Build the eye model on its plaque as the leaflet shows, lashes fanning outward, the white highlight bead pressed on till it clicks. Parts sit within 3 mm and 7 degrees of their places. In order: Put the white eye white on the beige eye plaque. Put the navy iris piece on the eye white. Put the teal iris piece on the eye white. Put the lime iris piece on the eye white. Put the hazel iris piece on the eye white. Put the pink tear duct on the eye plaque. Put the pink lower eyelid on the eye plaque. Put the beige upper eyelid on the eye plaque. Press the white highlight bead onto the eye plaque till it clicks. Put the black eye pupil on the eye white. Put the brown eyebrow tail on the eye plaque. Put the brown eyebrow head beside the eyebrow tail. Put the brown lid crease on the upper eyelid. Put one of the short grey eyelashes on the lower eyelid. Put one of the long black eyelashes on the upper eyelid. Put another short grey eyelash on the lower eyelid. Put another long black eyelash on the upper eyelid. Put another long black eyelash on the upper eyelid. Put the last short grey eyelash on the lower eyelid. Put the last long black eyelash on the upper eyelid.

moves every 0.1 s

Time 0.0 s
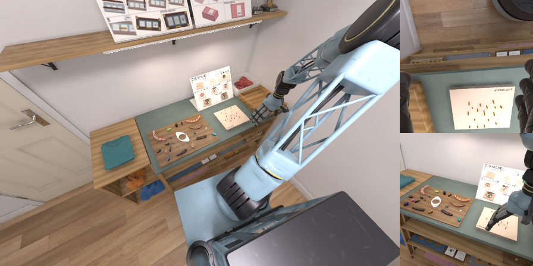C554 R621664405500600500407500464152t500408676i530590678m500590678r470590678e598518321

hold
Ri500503499r500503499
Ri500513494r500513494
Ri500520490r500520490
Ri500527483r500527483
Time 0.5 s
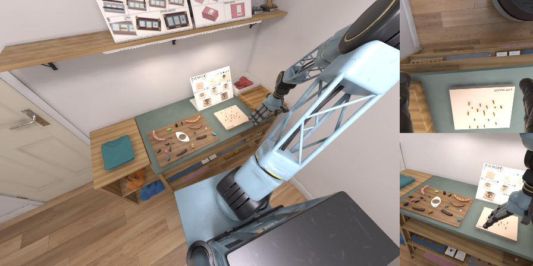C554 R621664405500600500407500464152t500408676i530606671m500590678r470606671e598518321

Ri500521485r500521485
Ri500514489r500514489
Ri500507494r500507494
hold
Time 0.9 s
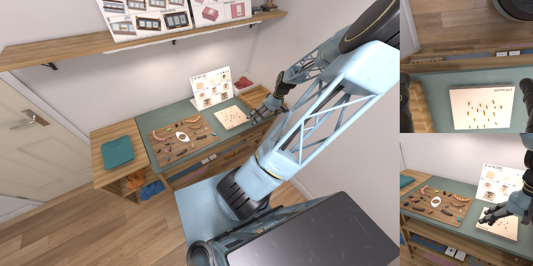C554 R621664405500600500407500464152t500407676i530624657m500590678r470624657e598518321

hold
R498500500t500504500m500497500
R496500500500501500500t500507500m500493500
R487500501500503500500t500510500m500490500
R476500501500505500500t500510499m500490499
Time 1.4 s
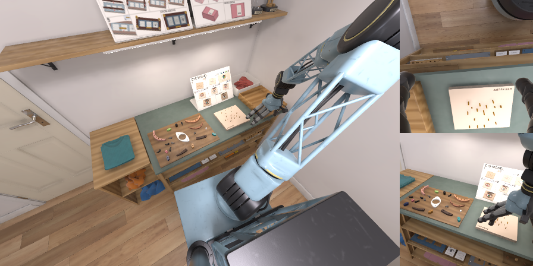C554 R619664405500600500406500466145t500414676i530624657m500583679r470624657e597518322

R461499502500508500500t500510499m500490499
R448499502500511500500t500508500m500490500
R439499503500512500500t500507500m500490500
R435500503500513500500t500506500m500489500
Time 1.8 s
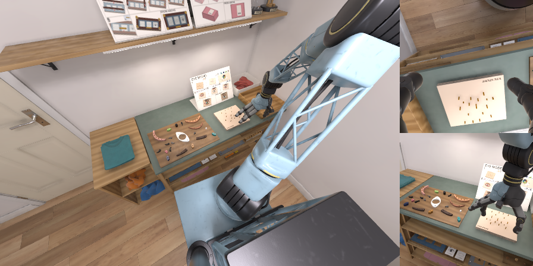C554 R600664406500600500402500479121t500425676i530624657m500570678r470624657e587515324

R434500503500514500500t500507500m500489500
R433500503500514501500t500507500m500489500
R433500502499513501500t500508500m500489500
R433500503500513501500t500508500m500489500
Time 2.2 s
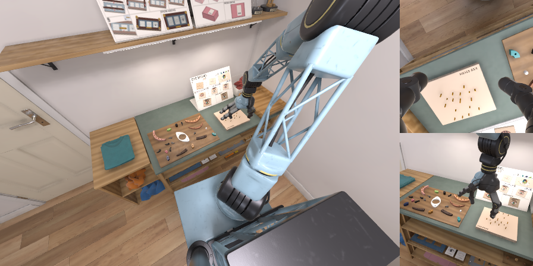C554 R573664407501600500400501498100t500433676i530624657m500556678r470624657e574512327

R433500503500514501500t500509499m500489497
R433499503500514501500t500509500m500488492
R434499503500514500500t500509500m500489488
R434500503500513500500t500509500m500490486
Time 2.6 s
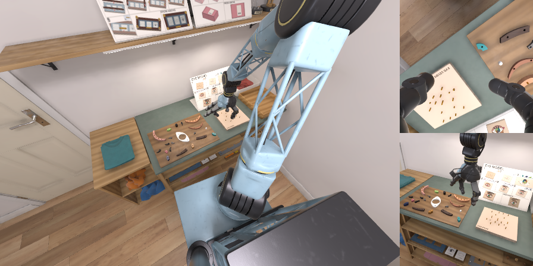C554 R546664408501600500402501518075t500442676i530624657m500540670r470624657e561511330

R433500503500513501500t500509499m500496492
R434500503500514501500t500510495m500496494
R434501503500514501500t500511490e474505512
R433501502500514501500t500511486e473506513
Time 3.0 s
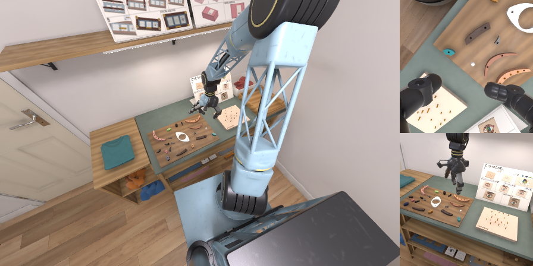C554 R520664409501600500407501537056t500455672i530624657m500533660r470624657e549512335

R433506503500513501500t500509487m500499500e471509516
R434514503500513500500t500503493e466513521
R433525503500514500500t500501496
R434533503500514501500t500501498
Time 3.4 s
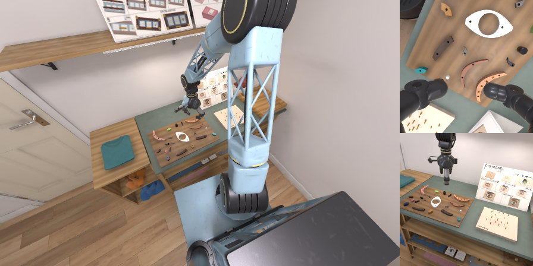C554 R493670411501600499416501554046t500463659i530624657m500533660r470624657e535517343

R437539502501513501500t500502500
R443542502501512501500t500501503i500498502m500494498r500498502
R454539501501509500500t500500501i500501500m500499500r500501500
R468534502501506501500t500500499i500500501m500498500r500500501
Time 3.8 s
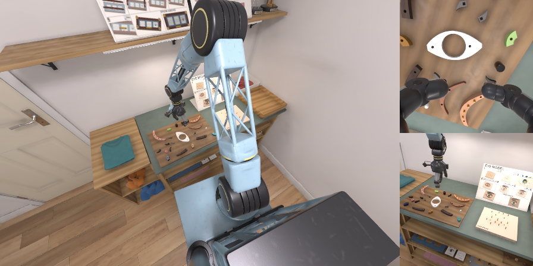C554 R470685411501600499426501567042t500464659i530624657m500530659r470624657e518529354

R483525502501504501500t500501499i500500499m500503501r500500499
R493515501t500501499
R498506500i500501499r500501499
hold
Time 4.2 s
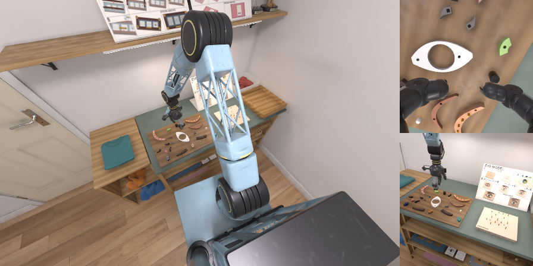C554 R464693412500600500429500570044t500465658i530624657m500532660r470624657e512533358

hold
hold
R500500499
R500502496
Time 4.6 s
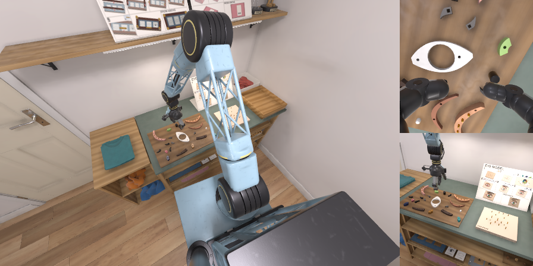C554 R464693411500600500429500570044t500465658i530625657m500532660r470625657e512533358

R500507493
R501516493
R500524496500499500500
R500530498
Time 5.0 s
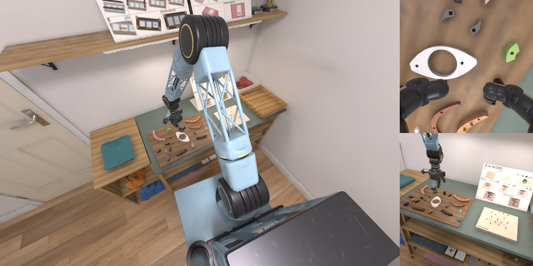C554 R464700409500600500428500569044t500465658i530625657m500532660r470625657e510536359

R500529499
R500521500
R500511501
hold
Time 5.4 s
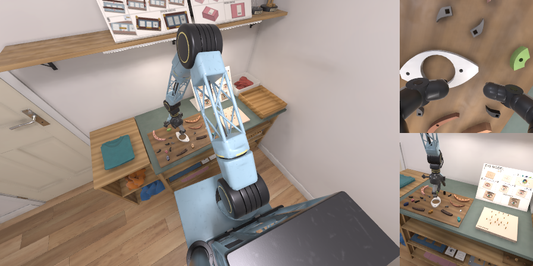C554 R465708409500600500428500569044t500465658i530625657m500532660r470625657e507541363

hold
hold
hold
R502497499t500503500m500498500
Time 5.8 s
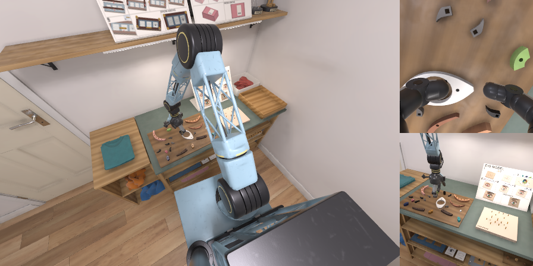C554 R465707409500600500428500569044t500465658i530625657m500532660r470625657e507541363

R505494498t500507500m500495500
R513491495499499499500t500510500m500492500
R521490491497498498500t500512500m500490500
R532493486496497496500t500510500m500489500
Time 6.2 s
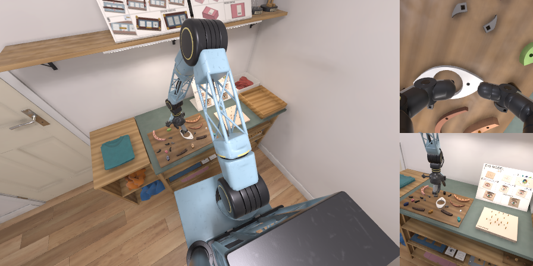C554 R471704407502600498427503568024t500476658i530625657m500523660r470625657e510538362

R540497483496497496500t500508500m500489500
R544500481496496495500t500507500m500495500
R543500482496496495500t500502500
R536499485496497496500t500501497i500498502m500492496r500498502
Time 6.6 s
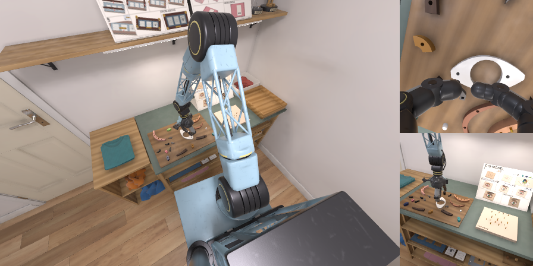C554 R488704399508599493424510564011t500482658i530624657m500516660r470624657e516534360

R527500488497498497500t500499499i500501500m500498500r500501500
R517500493t500502500m500499501
R508500497499499498500t500505498i500498502m500494497r500498502
R503500499t500511494i500494505m500483490r500494505
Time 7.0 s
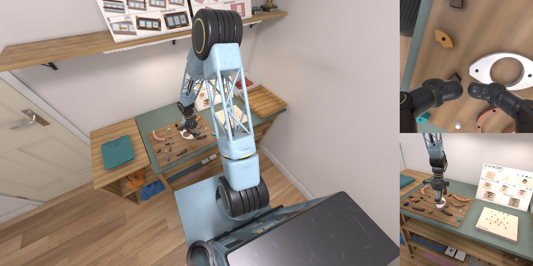C554 R494704397511599491423514562002t500485657i530623658m500509658r470623658e519533360

Rt500501501i500501499m500502501r500501499
hold
Rm500507504
hold
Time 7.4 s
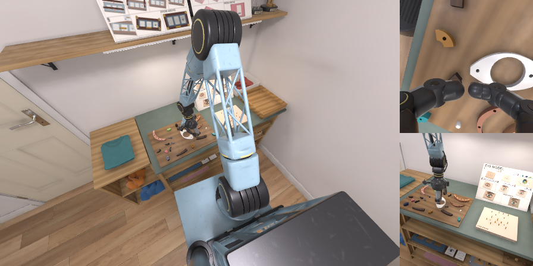C554 R494704397511599491423514562005t500485658i530624657m500513660r470624657e519533360

R500501500
R500502500
R500506500
R500511500500499500500
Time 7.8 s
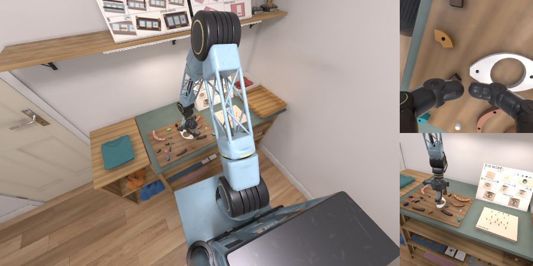C554 R494705397511599491423514562005t500485658i530625657m500513660r470625657e518534360

R501515500
R501516500
R500516500
R500515499
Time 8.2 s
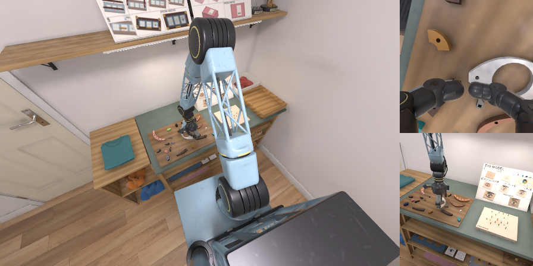C554 R494712397511599491422514561005t500485658i530625657m500513660r470625657e516538364

R500513500
R500508500
R500504500
R501502499
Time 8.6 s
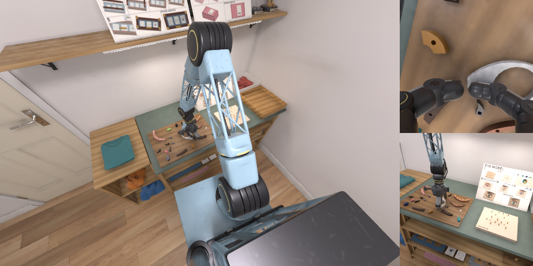C554 R494715397511599491422514561005t500485658i530625657m500513660r470625657e515541366

R502500498
R504500496
R506499496
R507500495
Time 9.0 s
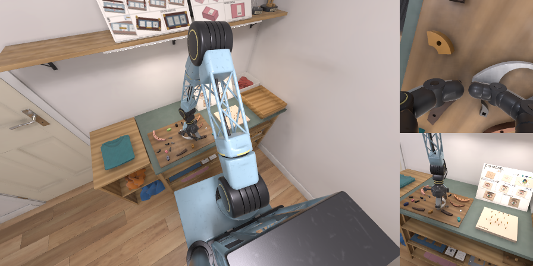C554 R496715395511599491422514561005t500485658i530625657m500513660r470625657e515540366

R506500496
R503500497
hold
R498500501
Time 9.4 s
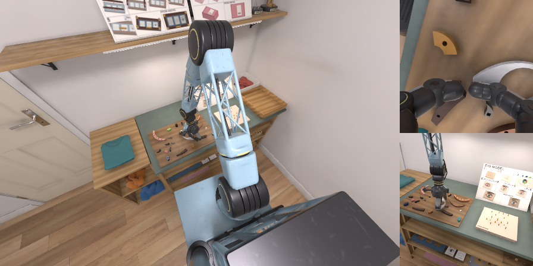C554 R497715394511599491422514561005t500485658i530625657m500513660r470625657e516540365

R497499502
R497498503
R497492502
R498483502
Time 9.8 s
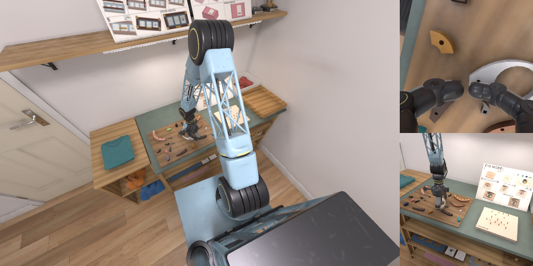C554 R496713395511599491422514561005t500485658i530625657m500513660r470625657e516539365

R499475501
R500473500
R500480500
R500490500
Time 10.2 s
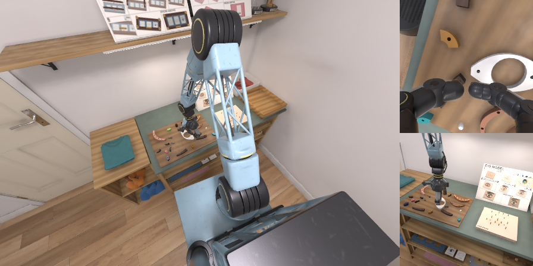C554 R496704395511599491422514561005t500485658i530625657m500513660r470625657e519533360

hold
hold
R499500501t500499500m500502501
R496500503501501501500t500495500m500505501
R490500509501502502500t500492500m500508500e502503504
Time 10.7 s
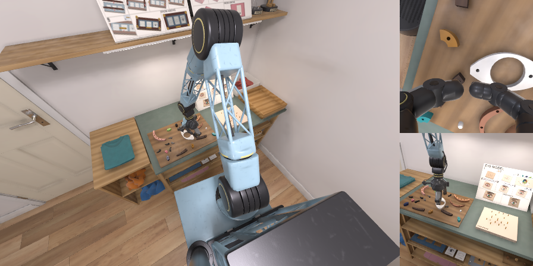C554 R495704396511599492422514562008t500483658i530625657m500515660r470625657e519533359

R483500515502503502500t500489501m500510500e501505506
R475500523503504503500t500488501m500511500e497507507
R469500526504505504500t500488500m500512500e493509507
R467502528504505505500t500491500e491510508
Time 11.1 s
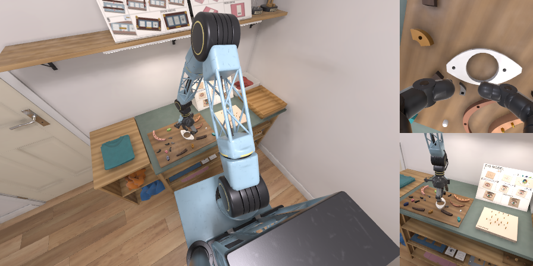C554 R486704404506600495425508566033t500471659i530625657m500527660r470625657e518535362

R468505527504505505500
R474511523504504504500t500497500
R482515516503503503500
R490514509502502502500
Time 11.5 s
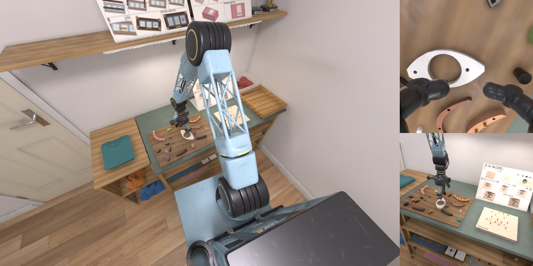C554 R475708413501600499429502571043t500466658i530625657m500532660r470625657e514541366

R496509504
hold
R500501500
hold
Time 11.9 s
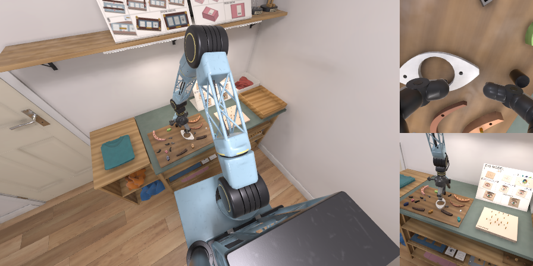C554 R474710415500600500430500571044t500465658i530625657m500532660r470625657e512543367

hold
R500502500
R500504500
R500509500
R500512500
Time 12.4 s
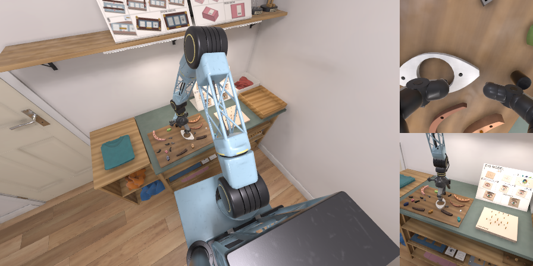C554 R474712415500600500430500571044t500465658i530625657m500532660r470625657e512544368

R500515500
R500514500
R500511499
R500506500
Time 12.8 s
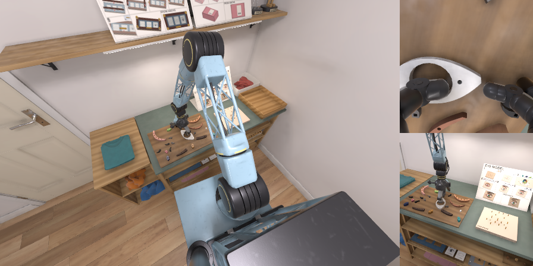C554 R474717414500600500430501571044t500465658i530625657m500532660r470625657e510548370

R500502500
hold
hold
R500500500t500504500m500498500
Rt500507500m500494500
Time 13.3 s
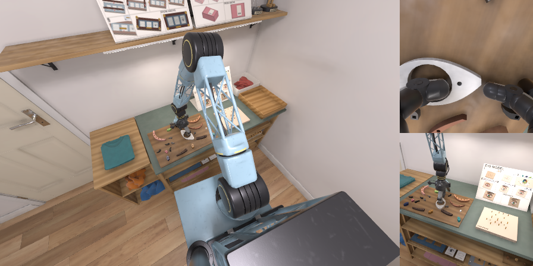C554 R474718415500600500430500571044t500465658i530625657m500532660r470625657e510548371

Rm500491500
Rt500505500m500495500
R500499500t500499500m500499500
Rt500503497i500497502m500492496r500497502
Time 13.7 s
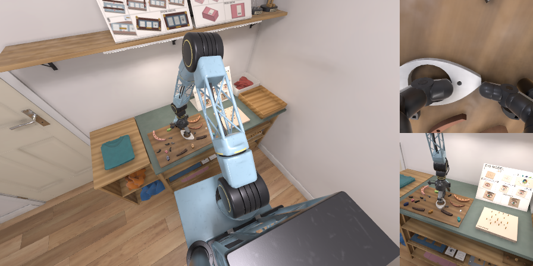C554 R474718415500600500430500571033t500470659i530625657m500527661r470625657e510548371

R500499500t500508495i500494506m500484492r500494506
R500498500t500512494i500493506m500479489r500493506
R500496500i500492506m500480490r500492506
R500493500t500513494i500492506m500481491r500492506
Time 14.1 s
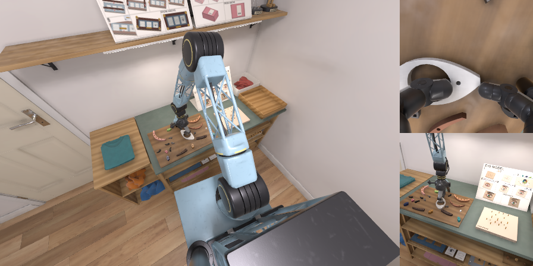C554 R474717415500600500430500571033t500470658i530616664m500526660r470616664e510548370

R500484500t500510496i500492506m500486495r500492506
R502475501500501500500t500507497i500492505m500490496r500492505
R509471503500504500500i500492505r500492505
R517473506500508500500t500508496i500492505m500489495r500492505
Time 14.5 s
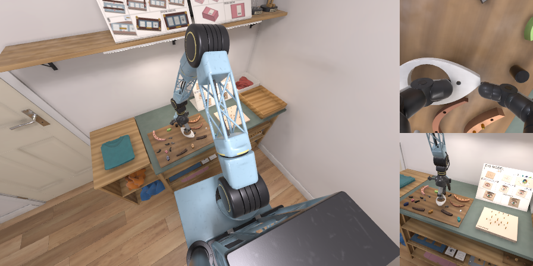C554 R476708415500600500432500574033t500470659i530606670m500526660r470606670e513542367

R530481511500514500500t500509496i500492505m500487494r500492505
R542489515500520500500t500510495i500492504m500484493r500492504
R554496519500525500500t500512495i500495502m500482492r500495502
R559499521500528500500t500513494i500497501m500480491r500497501
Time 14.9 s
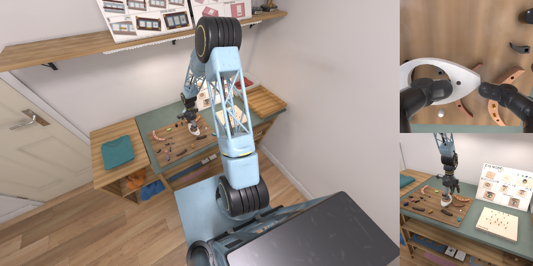C554 R493703422500600501456500590033t500470659i530598675m500526660r470598675e521538365

R562500522499529500500t500514493i500497501m500478489r500497501
R562500522499530500500
R562500522500530500500
R561499521500529499500
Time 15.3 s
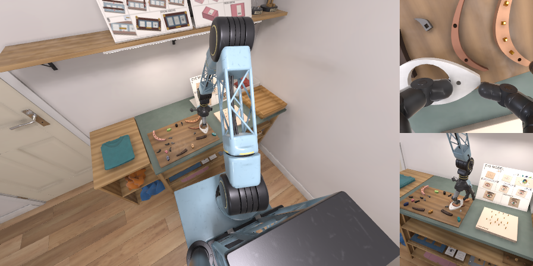C554 R518704430500600500497500600033t500470659i530595676m500526660r470595676e531538368

R561500522500529499500
R562500522500529499500
R563500522501530500500e527508508
R562500521500529500500
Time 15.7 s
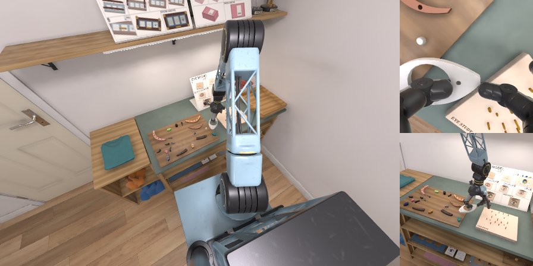C554 R543703439500600500538500593033t500470659i530595676m500526660r470595676e541541371

R563500522500529500500
R561500522500529499500
R562499521501530499500
R562500521501529499500
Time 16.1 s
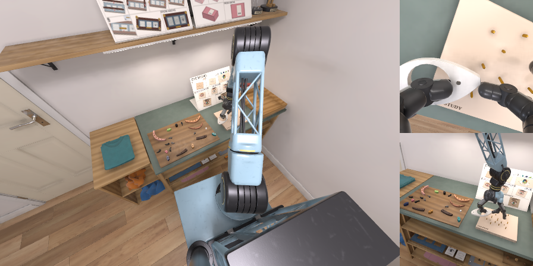C554 R568703448500600500572500569033t500470659i530595676m500526660r470595676e550546375

R561500521501528500500
R556501520500527500500
R548500517500523500500
R538502513500518499500
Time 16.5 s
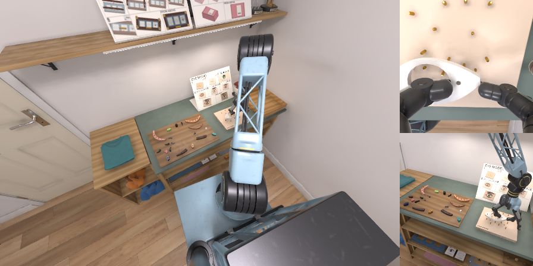C554 R589704455500600499591501540033t500470659i530595676m500526660r470595676e557553379

R524509508501511499500
R512515505501506500500
R504515502
R502510501t500511494i500498501m500484492r500498501
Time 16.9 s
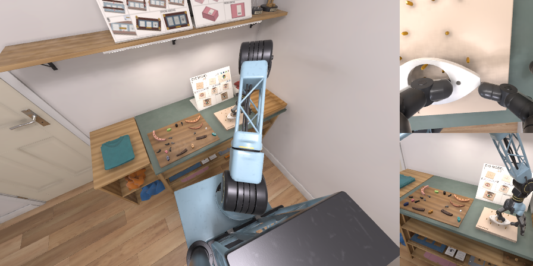C554 R594709457500600500594500533033t500470659i530595676m500526660r470595676e560558382

R500505500t500508496i500497501m500489496r500497501
R499502499t500507496i500498501m500490496r500498501
hold
Ri500501500r500501500
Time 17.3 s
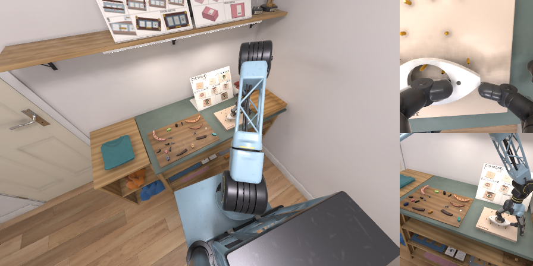C554 R594710457500600500594500533033t500470658i530593677m500526661r470593677e561559383

hold
R500500500500501500500
R499501499
R499502499500501500500
R499503499500502500500
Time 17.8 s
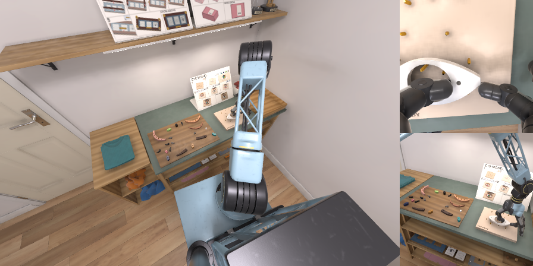C554 R594710457500600500595500532033t500470658i530594677m500526661r470594677e560559383

R499504499
R499505499
R499505499501500501500
R500504500
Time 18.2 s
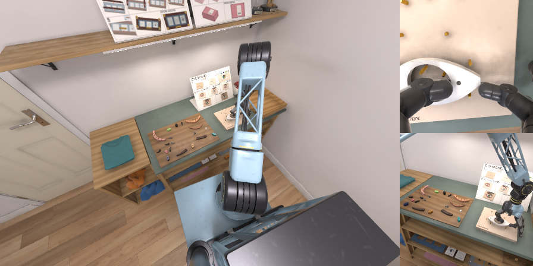C554 R594712457500600501595500531033t500470658i530594677m500526661r470594677e560560383

R500503500
R500504500
hold
R500501500
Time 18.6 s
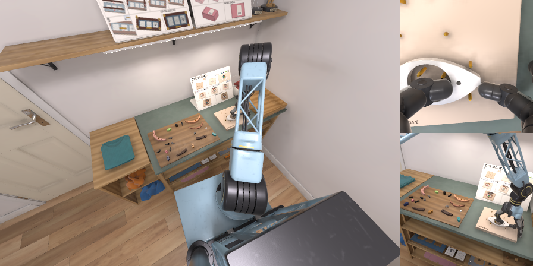C554 R594714457499600501595500531033t500470658i530594677m500526661r470594677e561561384

hold
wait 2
R500500500t500504499m500495498
Rt500500501m500499500
Rt500499500m500501500
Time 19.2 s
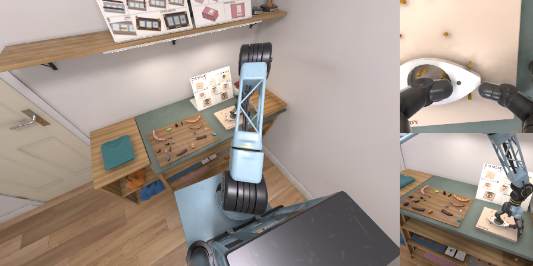C554 R594714457499600501595500531033t500470659i530594677m500526661r470594677e561561384

hold
Rt500498500m500502500
Rt500497500m500502500
Rt500495500m500503500
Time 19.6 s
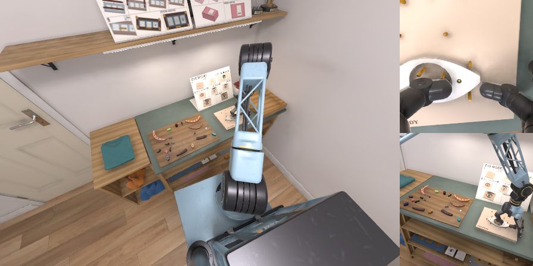C554 R594714457499600501595501531036t500468658i530594677m500528661r470594677e561561384

Rt500495500m500503500
hold
Rt500497500
R500499500
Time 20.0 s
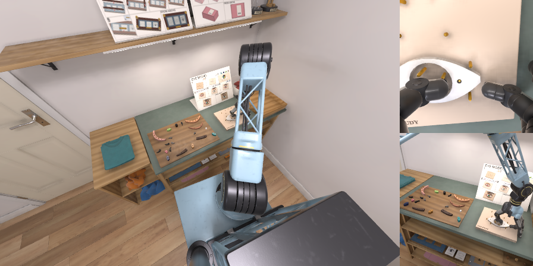C554 R594714457499600501595501531043t500464658i530594677m500531661r470594677e561561384

R500497500
R500495500t500501500i500507497r500507497
R500495500t500503500i500517491m500500499r500517491
R500496500i500523486r500523486
